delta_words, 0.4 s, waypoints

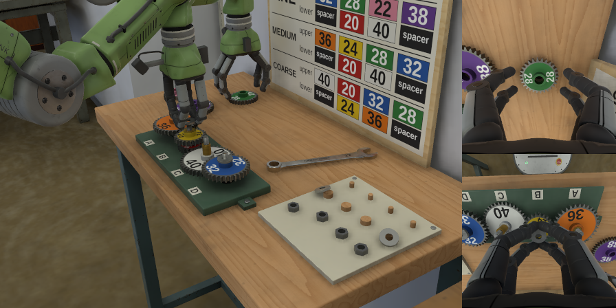R -110 386 883, 0 100 0, -48 0 88, 0, tips 19 -7 146, 18 5 147, -18 6 146, -18 -7 146. L -1 435 1164, 0 100 0, 92 0 39, 77, tips 18 47 146, 18 -46 146, -18 -46 147, -18 47 146. Base. Camera 466, -3 47 88, 100 7 0

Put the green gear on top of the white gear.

R down 5 tipaway 0t499507497i500488495m500491496r500510496 L right 1 down 19 tipaway 0 open 1t500500500i500500500m500500500r500500500 B500500500
